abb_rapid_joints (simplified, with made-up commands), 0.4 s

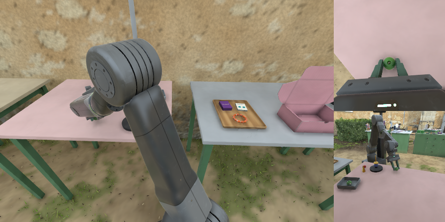R joints -75 35 81 -9 27 14, 307 606 39, 23 56 -80, 93 -38 0, 35. Torso joints 273. Base. Camera -90 37 510, 74 31 -59, 39 -92 0
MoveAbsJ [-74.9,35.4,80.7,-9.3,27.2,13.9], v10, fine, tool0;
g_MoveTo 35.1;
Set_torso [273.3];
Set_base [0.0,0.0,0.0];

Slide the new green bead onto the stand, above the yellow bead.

MoveAbsJ [-71.8,27.1,84.4,-9.6,32.1,14.9], v300, fine, tool0;
g_MoveTo 29.2;
Set_base [-0.1,0.1,0.0];
